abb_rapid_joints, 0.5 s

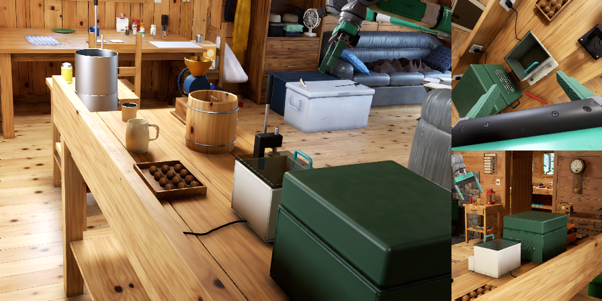R joints -9 84 79 146 98 76 13, 102 -342 452, -15 -47 -87, -52 79 -33, 110. Torso joints 414. Base. Camera 709 -1831 751, -49 80 -34, 83 55 8
MoveAbsJ [-9.2,83.6,79.0,146.0,98.5,75.5,13.3], vmax, fine, tool0;
g_MoveTo 110.0;
Set_torso [414.1];
Set_base [0.0,0.0,0.0];

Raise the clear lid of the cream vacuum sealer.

MoveAbsJ [-8.8,83.6,79.1,145.8,98.5,75.9,12.6], vmax, fine, tool0;
Set_torso [406.9];
Set_base [-0.1,-0.1,0.0];
